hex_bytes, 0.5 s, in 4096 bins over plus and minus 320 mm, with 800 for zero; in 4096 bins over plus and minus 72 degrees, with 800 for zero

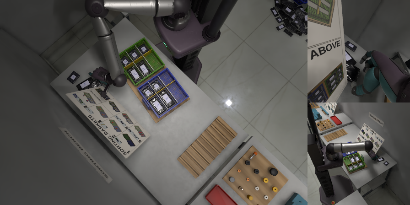R -332 1178 333, -27 96 0, -82 -23 52, 41, tips 15 8 117, 15 86 118, 6 43 74, -10 40 66, -22 39 60. Base. Camera 1972, 0 99 16, 100 0 0

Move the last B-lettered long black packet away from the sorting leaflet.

8007F186A800800800A4E80181E7CC8007E07D1800800800800800800800800800800800800
